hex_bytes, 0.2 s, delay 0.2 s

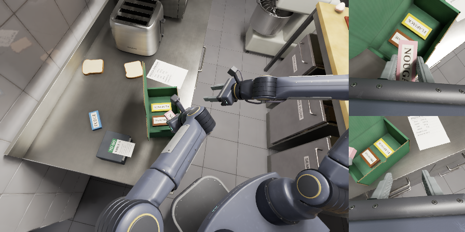R 202 595 386, -57 74 36, 53 0 85, 58. L 44 634 275, -30 87 39, 80 0 60, 37. Base. Camera 783, 7 91 41, 100 -7 0

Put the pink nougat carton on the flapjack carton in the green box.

80080080080080080078B8098058117FC8077E6AE5800800800
